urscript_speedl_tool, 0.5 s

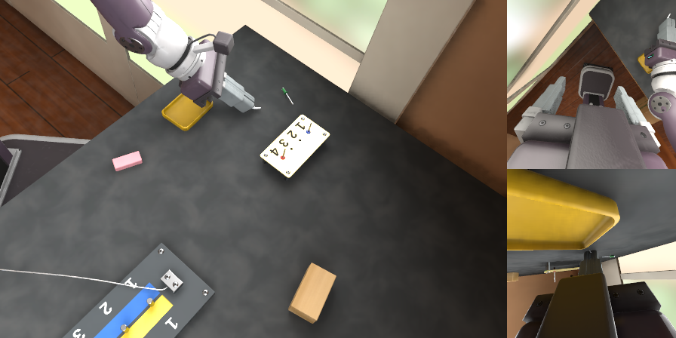R 30 587 469, 73 68 -5, 7 0 100, 1. L -105 414 664, 0 100 0, -4 0 -100, 94. Camera 1405, 7 87 49, 100 -8 0

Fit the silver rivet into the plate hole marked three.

speedl(in_tool([-0.029, -0.005, -0.019, 0.03, -0.02, 0.22]), a=5) # right
rq_move(255) # right
speedl(in_tool([0.000, 0.000, 0.000, 0.00, 0.00, 0.00]), a=5) # left
rq_move(0) # left
